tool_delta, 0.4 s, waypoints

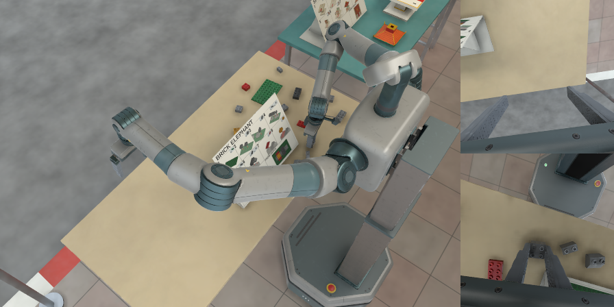R 306 1639 1112, 0 100 -1, -49 -1 -87, 31. L -376 1203 762, -16 98 13, -63 0 -78, 128. Base. Camera 1658, -4 84 54, 100 4 0

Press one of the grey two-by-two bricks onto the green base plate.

R500500492500500500490 L500500500 B500500500
